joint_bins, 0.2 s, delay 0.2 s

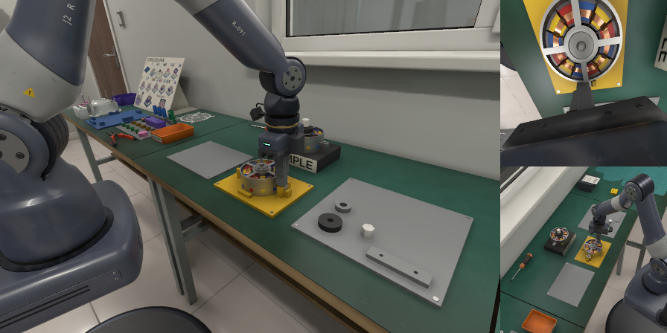R joints 9 40 95 0 45 59, 481 -63 50, 0 0 -100, 93 38 0, 0. Torso joints 428. Base. Camera 174 -464 343, 44 78 -45, 85 -52 -6

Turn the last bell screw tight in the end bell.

128 127 127 127 130 88 0 128 128 128 128
